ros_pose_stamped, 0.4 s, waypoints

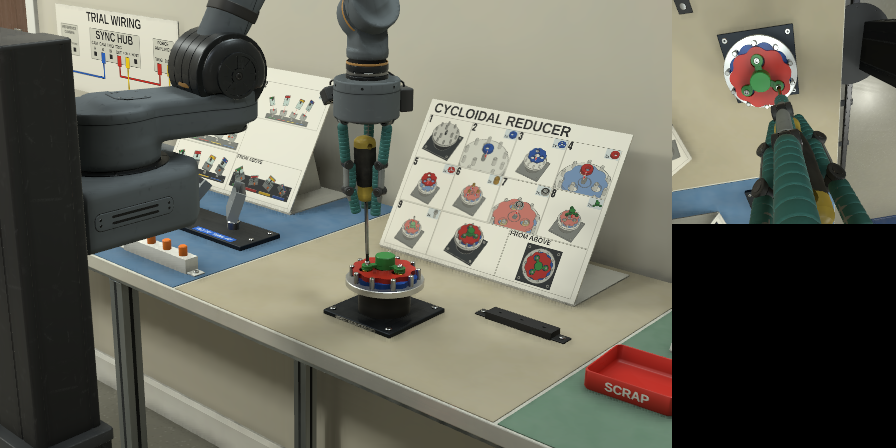R 458 -89 186, 0 0 -100, -81 -58 0, 26. Base. Camera -650 -1079 655, 69 65 -32, 69 -72 1
pose: {position: {x: 0.4576, y: -0.0889, z: 0.1861}, orientation: {x: 0.889, y: -0.458, z: 0.000, w: 0.002}}
gripper: {position: 0.0258}
base: {forward: 0.0000, left: 0.0000, turn_left: 0.000}

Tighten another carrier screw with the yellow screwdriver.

pose: {position: {x: 0.4638, y: -0.0908, z: 0.1841}, orientation: {x: 0.577, y: -0.817, z: 0.005, w: 0.000}}
gripper: {position: 0.0000}
